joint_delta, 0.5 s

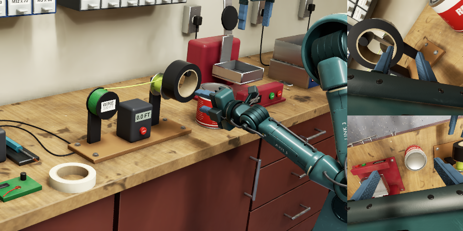R joints 126 2 -101 78 -53 89 -108, 412 57 344, 0 0 -100, 0 100 0, 110. L joints -30 8 11 136 37 -24 89, 409 262 138, 99 -14 -9, -14 -36 -92, 46. Torso joints 488. Camera -537 1409 647, 63 -69 -35, -71 -70 9

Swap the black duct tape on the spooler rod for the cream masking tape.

L515385480477465564500500
